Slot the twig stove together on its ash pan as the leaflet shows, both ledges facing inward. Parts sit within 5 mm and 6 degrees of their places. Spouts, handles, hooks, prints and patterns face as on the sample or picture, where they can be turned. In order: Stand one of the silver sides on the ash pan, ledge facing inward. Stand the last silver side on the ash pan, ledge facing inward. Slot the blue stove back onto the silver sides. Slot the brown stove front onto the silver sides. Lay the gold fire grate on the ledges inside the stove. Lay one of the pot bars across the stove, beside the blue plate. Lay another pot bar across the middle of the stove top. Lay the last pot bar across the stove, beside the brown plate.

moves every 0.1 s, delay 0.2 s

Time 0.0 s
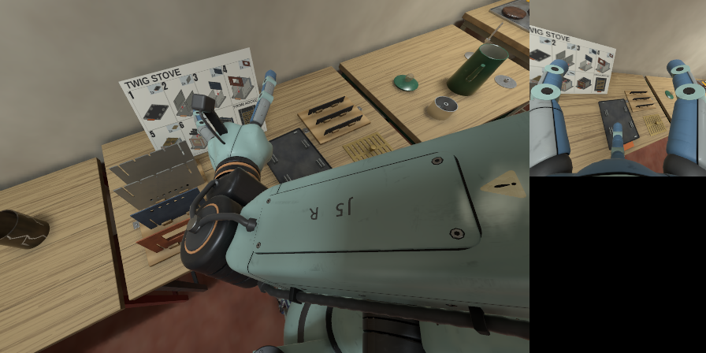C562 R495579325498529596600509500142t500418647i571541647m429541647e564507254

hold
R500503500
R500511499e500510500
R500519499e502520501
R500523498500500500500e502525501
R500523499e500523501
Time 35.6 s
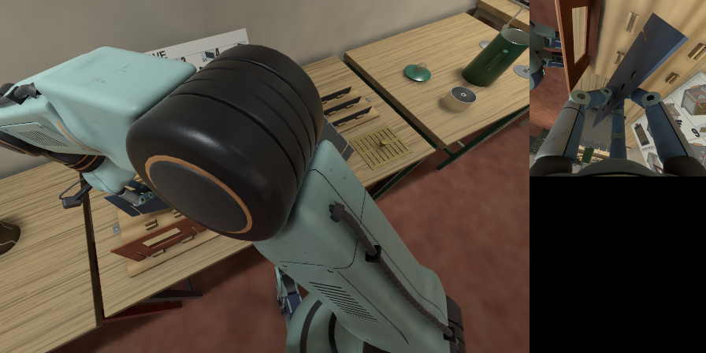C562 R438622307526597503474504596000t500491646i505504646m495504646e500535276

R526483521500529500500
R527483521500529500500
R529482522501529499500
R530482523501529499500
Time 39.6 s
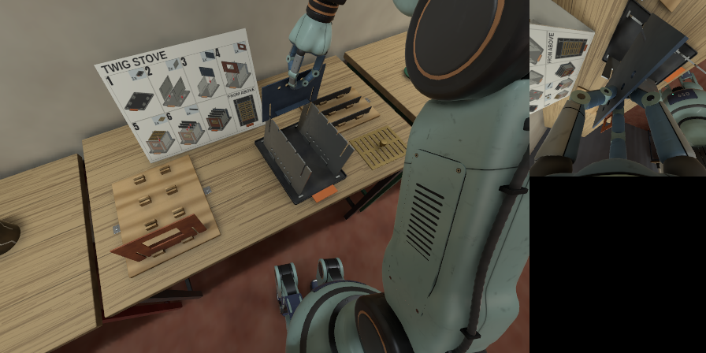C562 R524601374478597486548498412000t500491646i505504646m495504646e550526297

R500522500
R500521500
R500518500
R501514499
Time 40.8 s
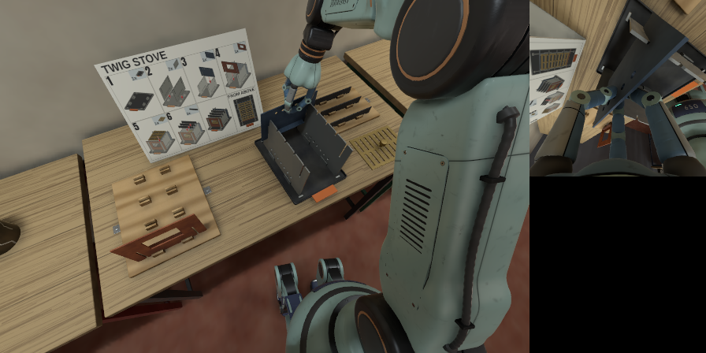C562 R523622373478597487548499412000t500491646i505504646m495504646e549529301

R500511500
R500509500
R500507500
hold
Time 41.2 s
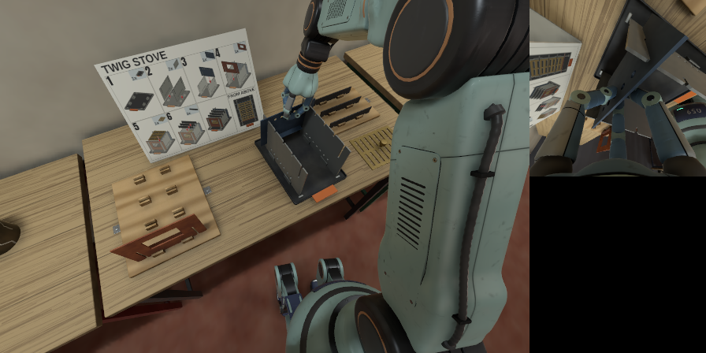C562 R522629373478597487548499412000t500491646i505504646m495504646e548530303

hold
R500500499t500523485i473484476m527483476
Rt500508496i490494494m510494494
Rt500499500i501500500m499500500
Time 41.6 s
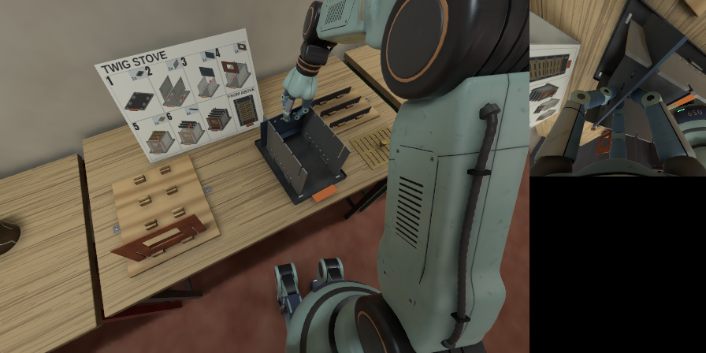C562 R522630373478597487548499412000t500491646i505504646m495504646e548531303

Rt500497500i502501500m498501500
R500501500t500496499i504502499m496502499
Rt500493500i507503500m493503500
Rt500493500m493503500
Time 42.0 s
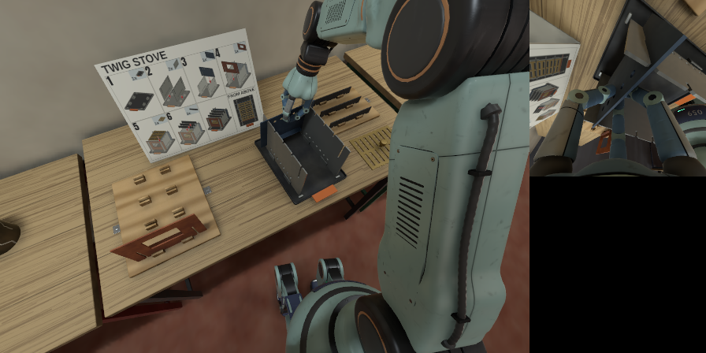C562 R522630372478597487548499412004t500488646i507505646m493506646e548531303

Rt500497501i505502501m494502501
hold
hold
R500494500t500497500i504502500m496502500
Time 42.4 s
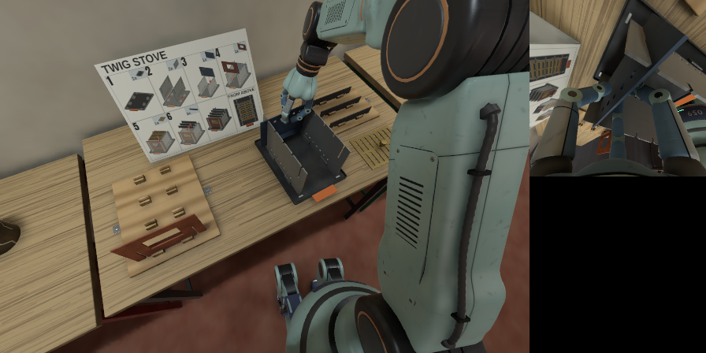C562 R522630372478597487548499412017t500482646i513508646m487508646e548531303

R500486500
R501477500i503502500
R500470499
R496470496500497499500
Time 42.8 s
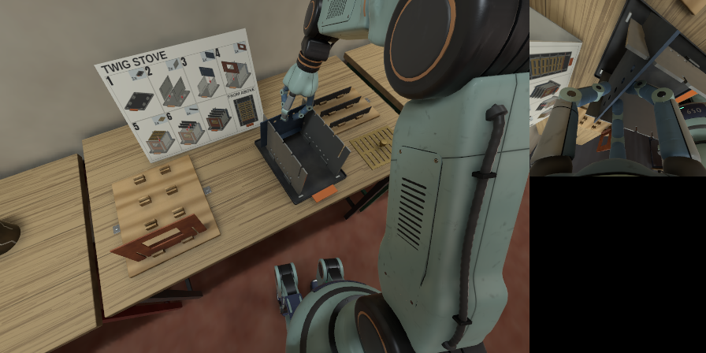C562 R522628372478597487548499412023t500480647i517510646m483510646e548530302

R492475492501492499500
R487480487502486498500
R483483482502481496500
R478485478504475496500
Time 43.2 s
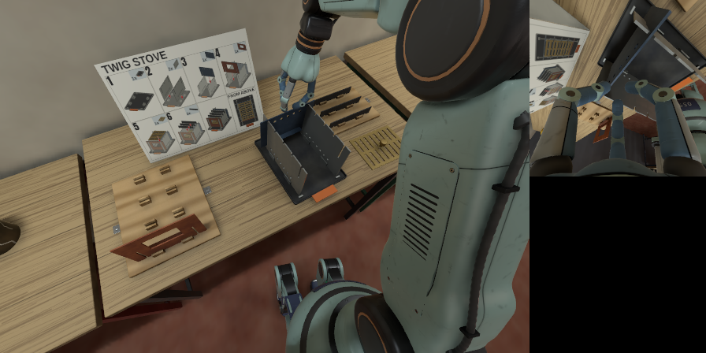C562 R521615371480597487553499415026t500479647i518510647m482510646e548526298

R475488474505470496500
R473490471506468496500
R473492471507467497500
R471494469507466498500
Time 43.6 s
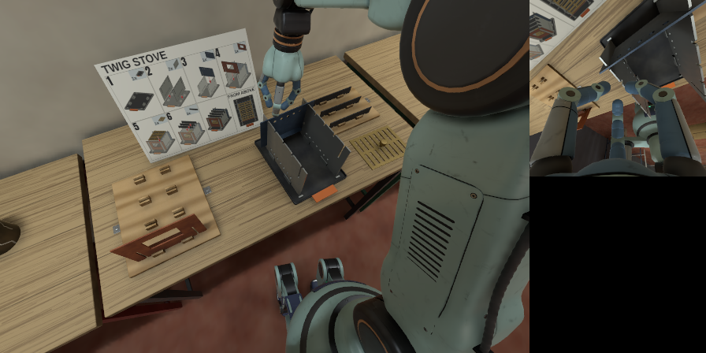C562 R512609361491599487580500440026t500479647i518511647m482510646e544521290

R469495467507467499500
R469496466507467500500
R468496464507466501500
R467498463507467502500
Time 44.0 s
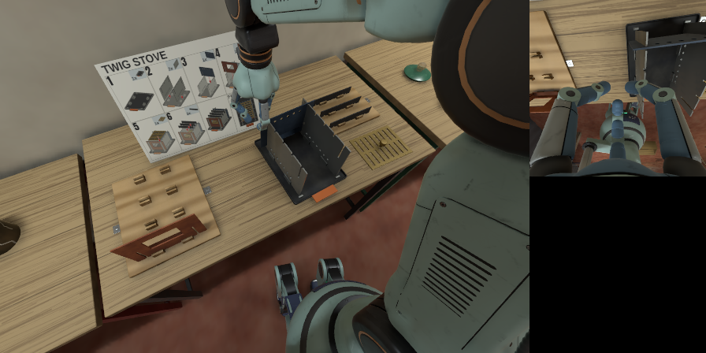C562 R498606346499600497600501493026t500479647i518511647m482510646e542516279

R466499463507467503500
R466500463506466504500
R467501463505466505500
R468503464505467506500
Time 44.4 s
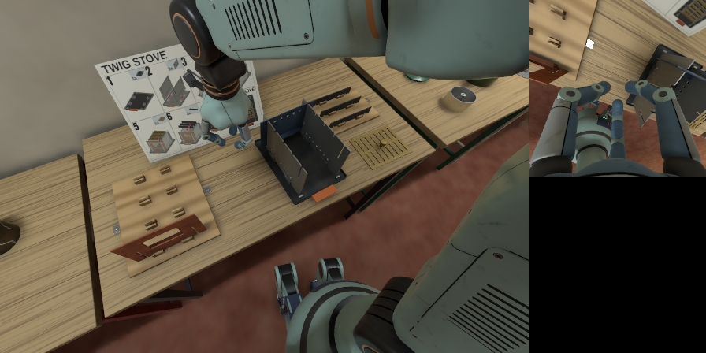C562 R483605330495600507590501544026t500479647i518511647m482510646e544511269

R468504465504467506500
R468504467503467507500
R469505468502467508500
R471506468501467508500
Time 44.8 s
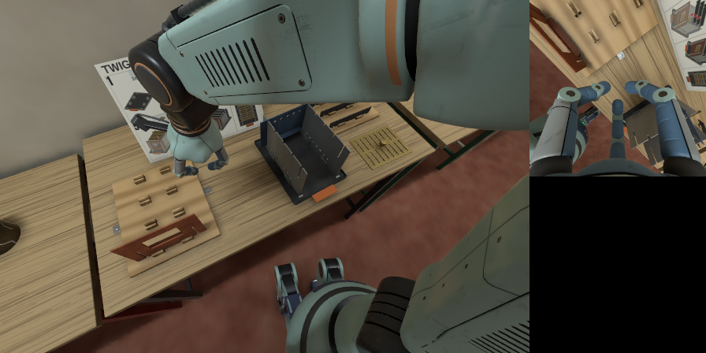C562 R470606316484598510561502579026t500479647i518511647m482510646e546510264

R472507470501466508500
R473508472500466508500
R474509474498468508500
R476510477498472507500
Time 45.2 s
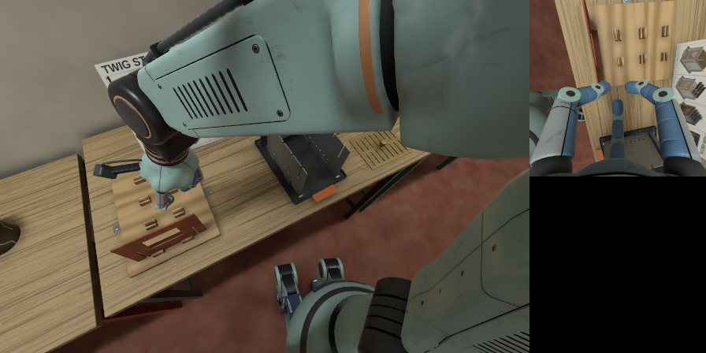C562 R457608301471596501514503599026t500479647i518511647m482510646e544510264

R478511479498475506500
R482512483498480504500
R486513487498485503500
R492512492498491502500
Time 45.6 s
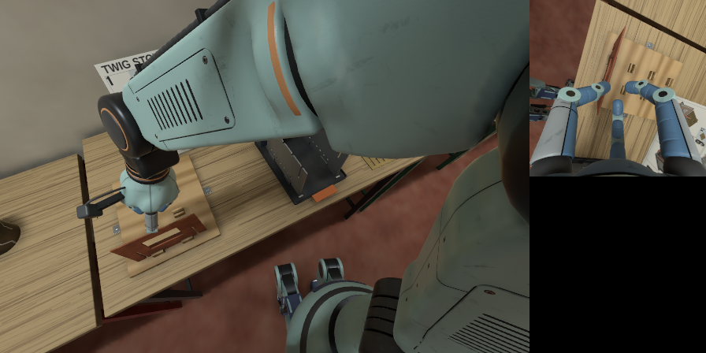C562 R445613289464592483466504594026t500479647i518511647m482510646e537512267

R496510496499496502500
R498506499
hold
R500500500
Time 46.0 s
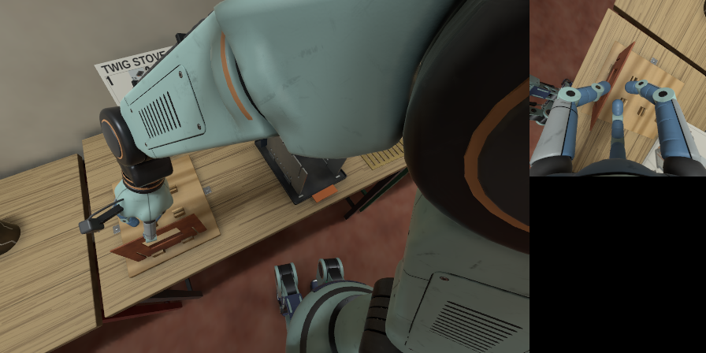C562 R442618285464591477455505589026t500479647i518511647m482510646e532514269

hold
R500501500t500504500i496498500m504498500
R501506499t500508497i490494496m509495496
R501512499t500504500i497498500m503498500
R501519499499500499500t500510496i488493494m512493494
R502523499t500498501i502501501m498501501
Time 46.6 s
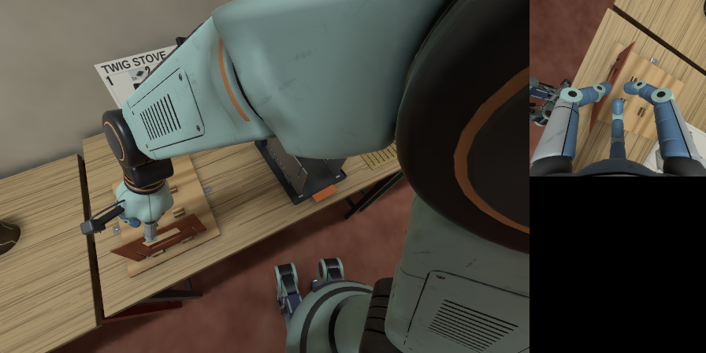C562 R442619285464590477455505589018t500483646i514509646m485508646e531515270

R501521500i503502502m497502502
R501516500
R500508500i503502502
R500502500
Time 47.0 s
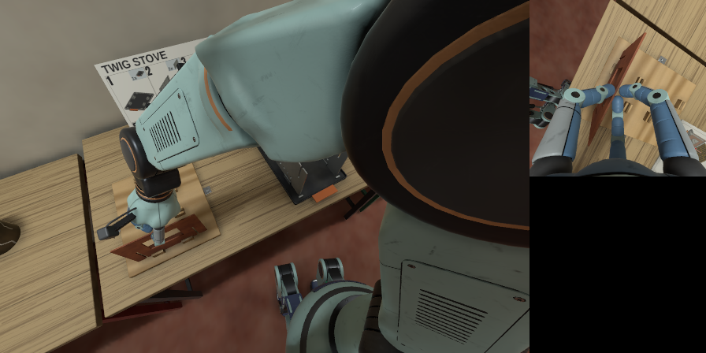C562 R442628285465591476455506589012t500485646i511507645m489507645e527517272

hold
Rt500504500i496497500m504498500
hold
Rt500504500i495497499m504498500
Rt500504500i495497499m504497500
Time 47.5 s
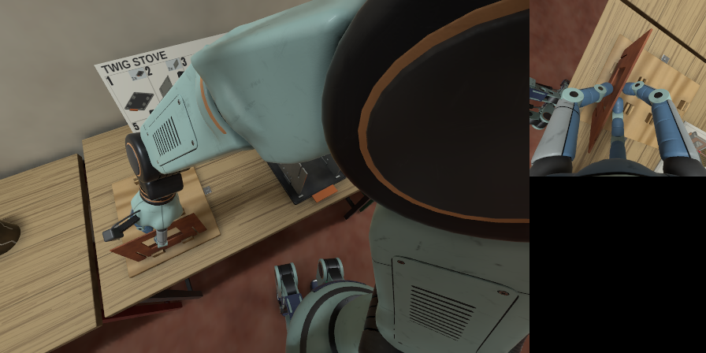C562 R442630285465591476455506589016t500484646i513508647m487508646e526517273

Rt500504500i495497500m504497500
Rt500500501i501500500m504497500
Rt500499500i501500500m505497500
Rt500507497i492495496m507496496
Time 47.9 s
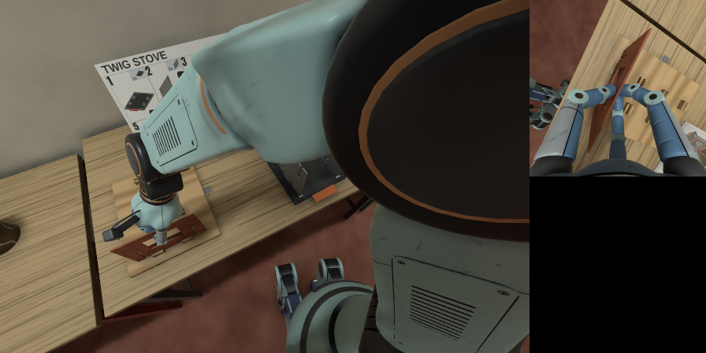C562 R442630285465591476455506589005t500488647i508505647m491505647e526517273

Rt500519489i477486484m521488483
Rt500529481i466481470m531481469
R500499500t500530478i465480464m534480464
R500495500i466480465
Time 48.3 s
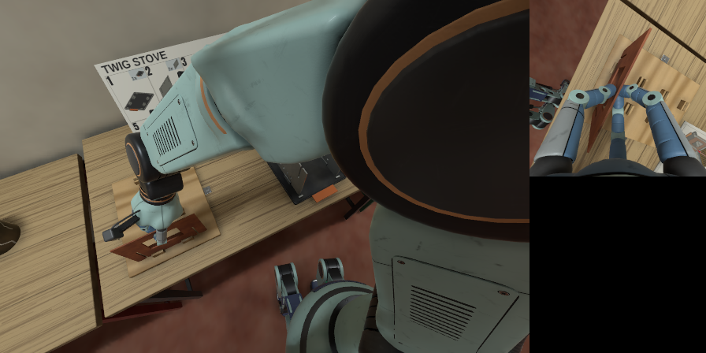C562 R442630285465591476455506589000t500490646i506504646m495504646e526517273

R500490500m533480465
R500486501
R500484501
R500487501
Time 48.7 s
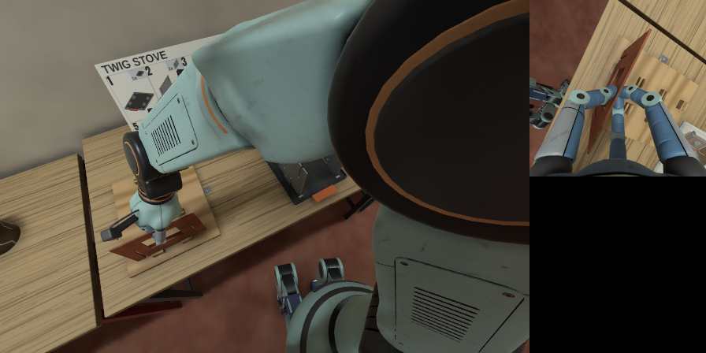C562 R442629285465591476455506589000t500491646i505504645m495504646e527517272

R501492500
hold
hold
hold
